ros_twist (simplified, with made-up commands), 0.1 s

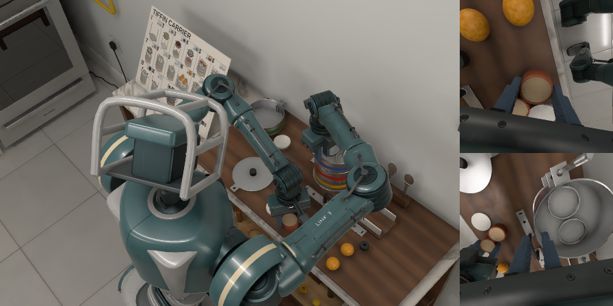R 508 2 171, 2 -1 -100, 99 -14 2, 18. L 343 -27 42, 0 -1 -100, -86 51 -1, 49. Base. Camera -217 -587 1378, 36 51 -78, 74 -67 -10

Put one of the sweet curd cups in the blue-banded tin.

right_twist: {linear: {x: -0.072, y: -0.203, z: 0.142}, angular: {x: 0.01, y: -0.02, z: -0.90}}
right_gripper: {position: 0.018}
left_twist: {linear: {x: 0.000, y: 0.000, z: 0.000}, angular: {x: 0.00, y: 0.00, z: 0.00}}
left_gripper: {position: 0.039}
cmd_vel: {linear: {x: 0.000, y: 0.000}, angular: {z: 0.00}}
